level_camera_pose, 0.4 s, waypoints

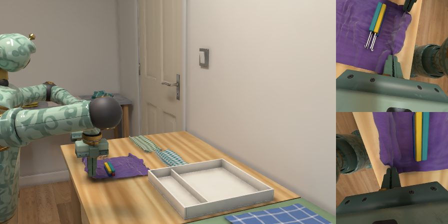R -280 487 1216, -7 100 7, 92 3 39, 2. L -335 484 1386, 20 83 -53, -92 -4 -40, 2. Base. Camera 521, 0 21 98, 100 1 0
R430622554493600507592503539002 L416621596520583447408496460002 B500500500

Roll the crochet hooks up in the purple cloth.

R436616556480598502590518539004 L422616599506586449410482461004
